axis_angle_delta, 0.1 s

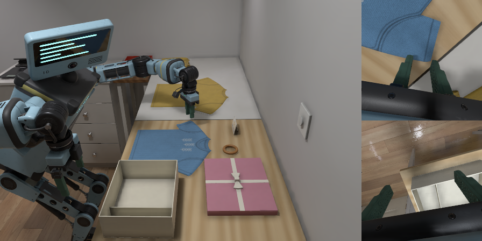R 323 -503 1006, 2 5 -100, 3 100 5, 110. L 655 142 861, 0 0 -100, -49 87 0, 32. Base. Camera 694 -1177 1581, -6 87 -50, 100 4 -4

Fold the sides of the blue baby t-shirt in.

right position: 0.2 0.3 -0.9; rotation: 0.89 -0.22 -0.41 3.7
base: 0.0 0.0 0.0
